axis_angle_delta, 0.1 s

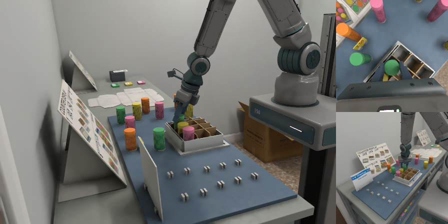R 468 -153 106, 26 -27 -93, -72 -69 0, 40. Camera 827 777 467, -30 -90 -32, -94 34 -5

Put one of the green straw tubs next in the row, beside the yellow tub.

position: 0.0 0.0 -1.5; rotation: 0.12 -0.99 -0.11 0.1; gripper: 3.7
